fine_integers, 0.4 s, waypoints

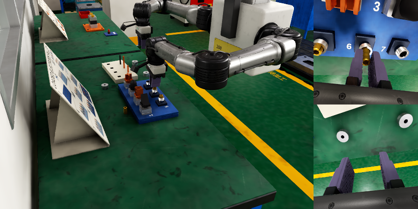R 320 -390 150, 0 0 -100, -14 -99 0, 46. L 424 -72 89, -2 -14 -99, -13 -98 14, 14. Base. Camera 951 906 630, -42 -76 -51, -88 48 0
32021,-39018,14963,31312,-2140,24,4553,42383,-7231,8927,29969,-2037,-89,1360,0,0,0

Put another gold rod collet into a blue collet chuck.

32012,-39019,14944,31310,-2139,24,4553,42310,-7657,8796,31086,-2115,9,0,-2,3,-1
